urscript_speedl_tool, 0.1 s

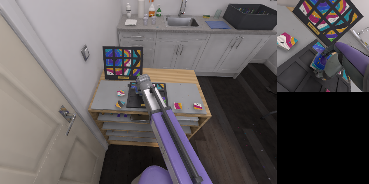R 6 684 612, 0 100 0, -9 0 100, 50, tips 15 14 122, 24 78 123, 6 79 123, -8 29 64, -17 31 57. Base. Camera 751, 0 76 65, 100 0 0

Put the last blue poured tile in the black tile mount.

speedl(in_tool([0.082, 0.007, 0.020, -0.01, 0.00, 0.38]), a=5)
rq_move(159)
set_thumb([0.000, 0.000, 0.000])
set_index([0.000, 0.000, 0.000])
set_middle([0.000, 0.000, 0.000])
set_ring([0.000, 0.000, 0.000])
set_little([0.000, 0.000, 0.000])
set_base([0.000, 0.000, 0.00])
